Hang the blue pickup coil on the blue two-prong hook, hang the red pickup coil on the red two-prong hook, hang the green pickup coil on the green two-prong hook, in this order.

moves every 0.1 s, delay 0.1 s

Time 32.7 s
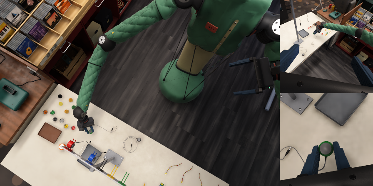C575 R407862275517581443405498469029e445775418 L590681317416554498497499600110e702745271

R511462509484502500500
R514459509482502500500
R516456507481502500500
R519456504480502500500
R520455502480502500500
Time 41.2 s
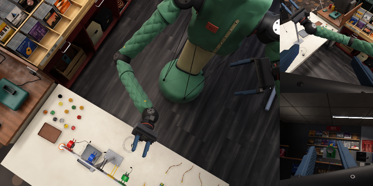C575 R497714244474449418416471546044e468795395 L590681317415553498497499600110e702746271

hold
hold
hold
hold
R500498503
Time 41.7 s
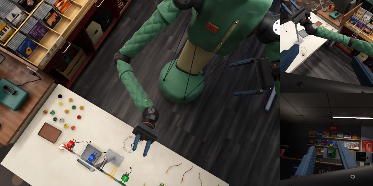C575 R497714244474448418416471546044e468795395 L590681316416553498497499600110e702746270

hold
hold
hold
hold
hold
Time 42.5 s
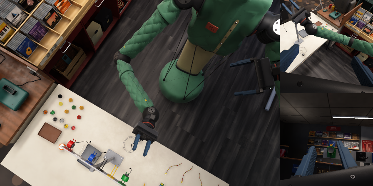C575 R497714244474448419416471546044e468795395 L590681316416553498497499600110e702746271

done
